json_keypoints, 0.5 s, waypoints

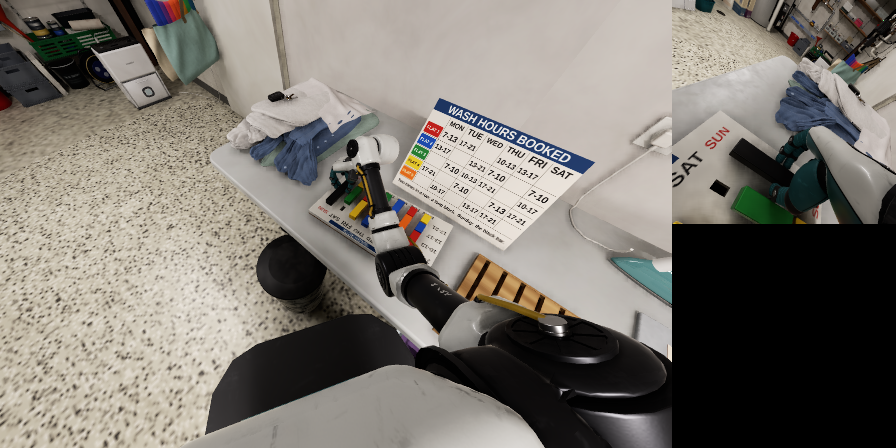R 606 -218 785, -1 0 -100, 81 59 0, 27, tips 15 24 124, 24 67 125, 7 66 125, -10 43 56, -22 42 51. Base. Head -17 52. Camera 107 -26 1363, 52 -18 -84, -30 -95 3
{"arm": {"points": [607.1, -218.6, 905.1, 587.2, -232.1, 785.2, 625.2, -204.3, 785.0], "thumb": [15.2, 24.2, 124.2], "index": [23.7, 66.5, 125.4], "middle": [6.8, 66.0, 125.3], "ring": [-9.8, 43.0, 55.8], "little": [-22.0, 41.9, 50.6]}, "base": [0.0, 0.0, 0.000], "head": [-0.302, 0.901]}

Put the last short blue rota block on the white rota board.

{"arm": {"points": [564.0, -255.9, 980.2, 544.9, -272.1, 860.2, 581.8, -238.9, 860.1], "thumb": [15.3, 23.7, 124.2], "index": [23.8, 69.3, 125.5], "middle": [6.9, 70.1, 125.3], "ring": [-9.7, 40.9, 63.7], "little": [-21.2, 39.8, 56.9]}, "head": [-0.300, 0.899]}
